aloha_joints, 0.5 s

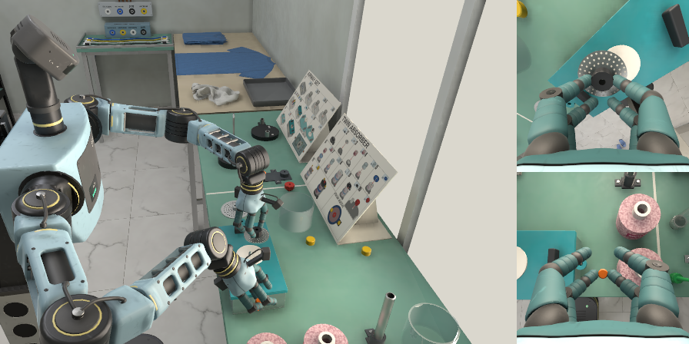R joints 81 75 -95 127 -132 61 -26, 497 -274 136, 57 0 -82, 0 -100 0, 29, tips 18 -23 131, 19 23 131, -19 14 129, -19 -14 130. L joints 80 3 -81 66 -103 94 -68, 512 -35 142, 1 0 -100, -65 -76 0, 23, tips 19 19 131, 19 -21 131, -19 -14 130, -19 15 130. Torso joints 725. Base. Camera 335 -891 885, 19 82 -54, 98 -20 3
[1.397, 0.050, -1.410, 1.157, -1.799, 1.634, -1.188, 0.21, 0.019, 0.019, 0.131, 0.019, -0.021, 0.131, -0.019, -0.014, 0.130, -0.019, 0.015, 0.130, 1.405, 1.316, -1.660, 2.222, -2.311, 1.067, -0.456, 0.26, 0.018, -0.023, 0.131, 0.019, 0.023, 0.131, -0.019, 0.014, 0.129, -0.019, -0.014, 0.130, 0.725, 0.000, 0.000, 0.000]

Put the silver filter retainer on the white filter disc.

[1.332, -0.007, -1.460, 1.153, -1.834, 1.570, -1.126, 0.07, 0.019, 0.015, 0.129, 0.019, -0.014, 0.129, -0.019, -0.014, 0.130, -0.019, 0.014, 0.130, 1.405, 1.315, -1.660, 2.222, -2.311, 1.069, -0.456, 0.27, 0.018, -0.023, 0.131, 0.019, 0.023, 0.131, -0.019, 0.012, 0.128, -0.019, -0.012, 0.128, 0.725, 0.000, 0.000, 0.000]
